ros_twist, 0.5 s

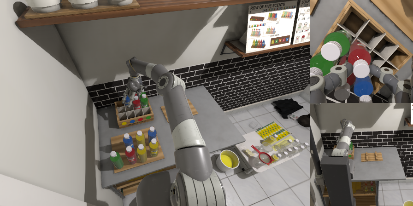R 786 113 215, -6 7 -100, -62 78 9, 29, tips 0 -28 175, 30 104 173, 0 25 178, -30 100 175. Base. Camera 16 139 1028, 63 -15 -76, -23 -97 0

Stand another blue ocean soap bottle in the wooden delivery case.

twist: {linear: {x: -0.080, y: 0.025, z: 0.091}, angular: {x: 0.02, y: -0.03, z: 0.04}}
gripper: {position: 0.040}
thumb: {thumb_x: 0.000, thumb_y: -0.008, thumb_z: 0.000}
index: {index_x: 0.000, index_y: 0.032, index_z: -0.023}
middle: {middle_x: 0.000, middle_y: 0.012, middle_z: 0.001}
ring: {ring_x: 0.000, ring_y: 0.030, ring_z: -0.019}
cmd_vel: {linear: {x: 0.000, y: 0.000}, angular: {z: 0.000}}
